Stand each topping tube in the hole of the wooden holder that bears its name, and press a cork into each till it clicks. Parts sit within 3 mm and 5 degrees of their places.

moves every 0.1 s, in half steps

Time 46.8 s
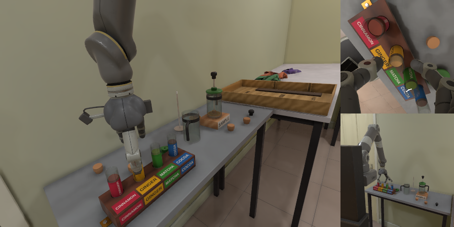C521 R467567347501600499475501597049t500462676i530615664m500535678r470617663e510413321

R500488500i500511492r500505496
R502474502r500507494
R511458507i500503497r500508493
R524448516i500501499r500505496
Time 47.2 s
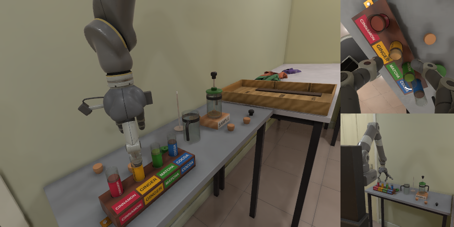C521 R469560348501600499475501597050t500462676i530624658m500535678r470624658e513409320

R549450529
R572458539
R590472539
R596484534
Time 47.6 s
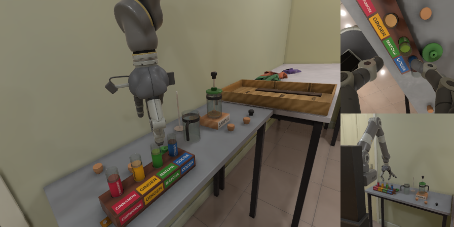C521 R486552356500600499475501597050t500462676i530625657m500535678r470625657e524400322

R599492528
R601496524
R603500522
R605504519
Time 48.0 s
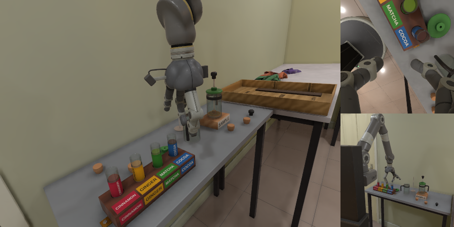C521 R508552361500600499475501597050t500462676i530625657m500535678r470625657e536395327

R604506515
R602506516
R602510516
R602510518
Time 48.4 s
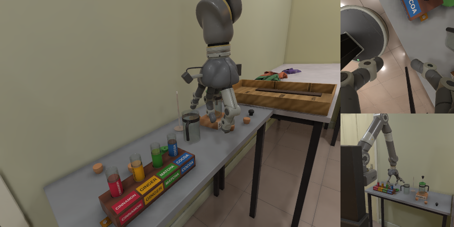C521 R531553365500600499475501597050t500462676i530625657m500535678r470625657e547393333

R603512522502500500500
R601512524
R600514530
R596516536
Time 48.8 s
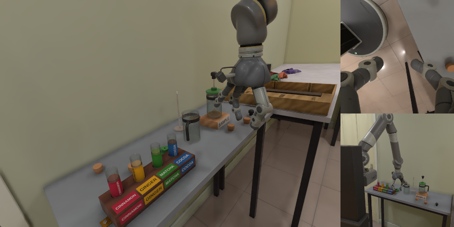C521 R553556371500600500475500597050t500462676i530625657m500535678r470625657e561393340

R593518545
R588520553
R577520564
R570522571
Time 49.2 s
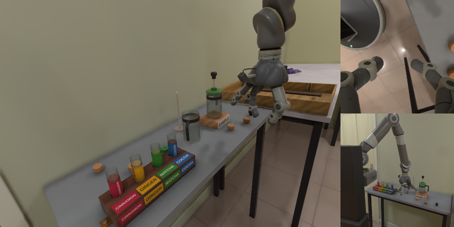C521 R572561384500600499474500597050t500462676i530625657m500535678r470625657e574398349

R559524582
R547524588
R534524593
R522526598
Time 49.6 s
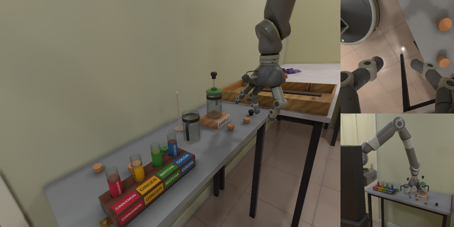C521 R581566404500600499475501597050t500462676i530625657m500535678r470625657e582408358

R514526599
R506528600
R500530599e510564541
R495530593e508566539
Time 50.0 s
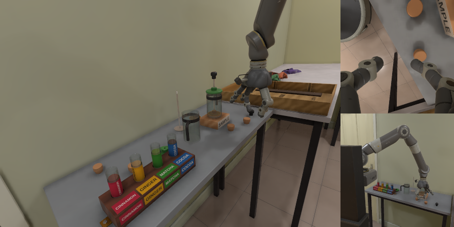C521 R582573426500600499475501597050t500462676i530625657m500535678r470625657e584421368

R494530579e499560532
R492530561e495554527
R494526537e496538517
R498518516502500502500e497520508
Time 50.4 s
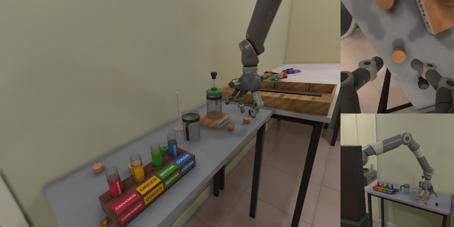C521 R581579437500600499475501597050t500462676i530625657m500535678r470625657e583434374

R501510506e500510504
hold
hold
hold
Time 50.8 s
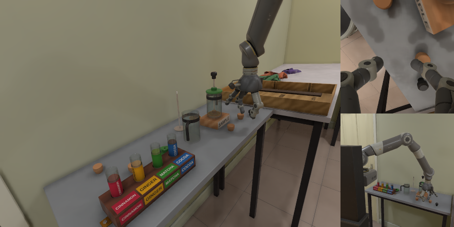C521 R581580438500600500475500597050t500462676i530625657m500535678r470625657e583435375

hold
hold
hold
R499494508
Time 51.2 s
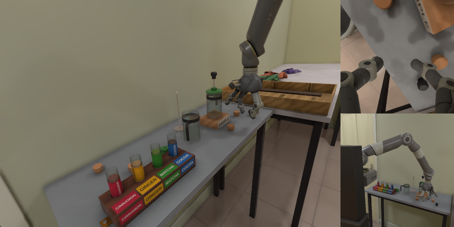C521 R581580438500600500475500597050t500462676i530625657m500535678r470625657e583435375

R496488521500498500500
R494482537500490500500
R493480551500482500500
R493484553500476500500
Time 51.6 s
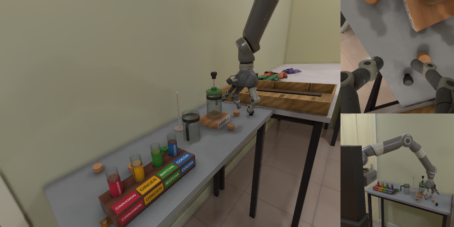C521 R580576447500600500465500594050t500462676i530625657m500535678r470625657e583437376

R495494549500470500500
R494500543502468500500
R496506535502468500500
R497512526502472500500
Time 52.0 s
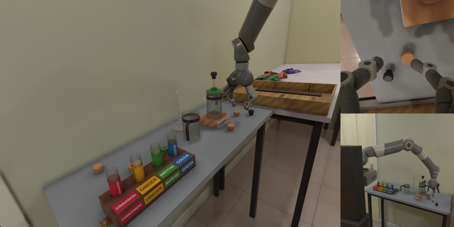C521 R579576456500600500444500583050t500462676i530625657m500535678r470625657e584445378

R496516521500478500500
R497516512500486500500
R499514506502492500500
R500508502
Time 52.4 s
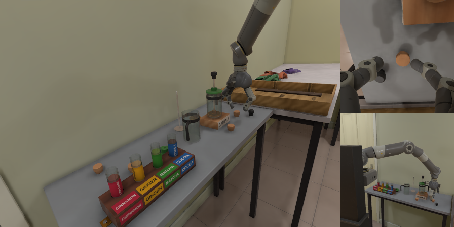C521 R578580458500600500436500577050t500462676i530625657m500535678r470625657e584451380

hold
hold
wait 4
R498498500
hold
